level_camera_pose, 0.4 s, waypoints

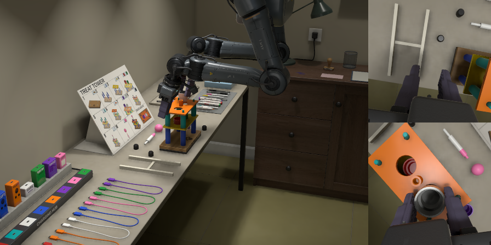R 0 704 2091, -25 94 -22, -66 0 75, 42. L -77 717 1878, -26 96 8, 31 0 95, 30. Base. Camera 926, 0 37 93, 100 0 0
R500676773475594478434500575042 L481679719474596508531500595030 B500500500

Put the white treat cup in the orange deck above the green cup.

R500679773474594479434499575041 L481679720
